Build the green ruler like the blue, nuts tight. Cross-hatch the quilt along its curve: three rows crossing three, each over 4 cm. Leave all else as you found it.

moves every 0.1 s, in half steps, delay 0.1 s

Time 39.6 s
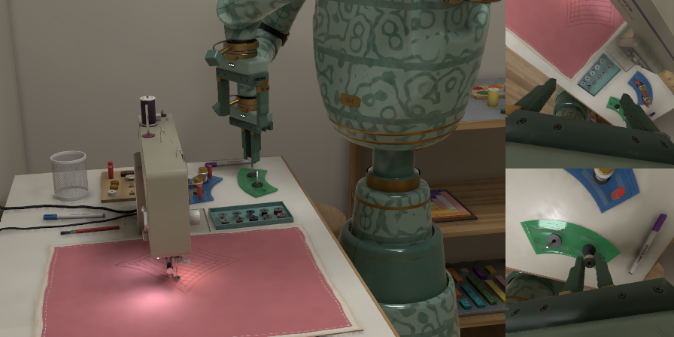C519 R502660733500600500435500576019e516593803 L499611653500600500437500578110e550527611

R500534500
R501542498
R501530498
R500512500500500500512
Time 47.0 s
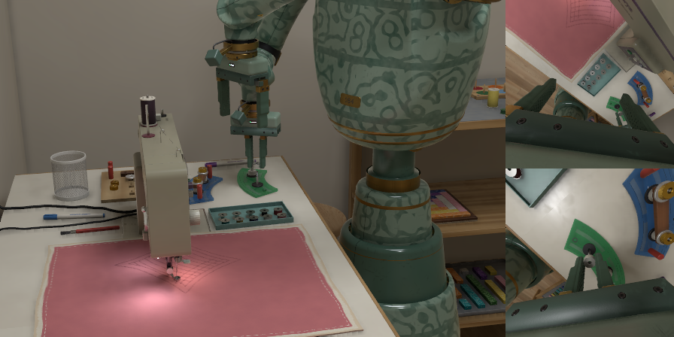C519 R505658716500600500403500523019e510603788 L499611653500600500437500578110e550527611

hold
hold
R500508500
R500514500
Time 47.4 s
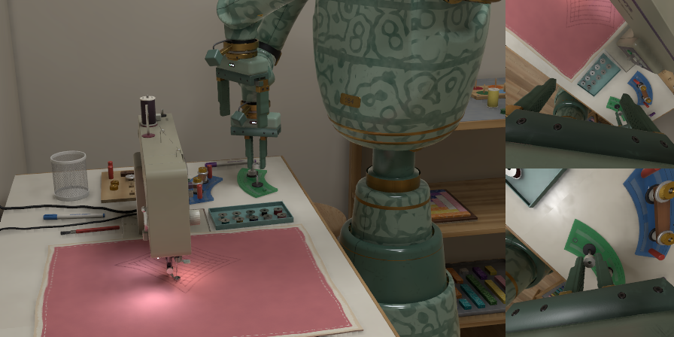C519 R505658715500600500403500523019e510603788 L499611653500600500437500578110e550527611

R502518501
R502520501
R500534500
R500544500
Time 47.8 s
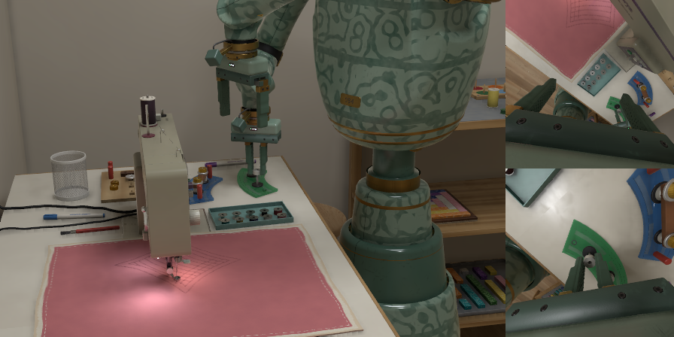C519 R505663715500600500403500523019e511604788 L499611653500600500437500578110e550527611

R502532501
R502512501500500500512
hold
hold
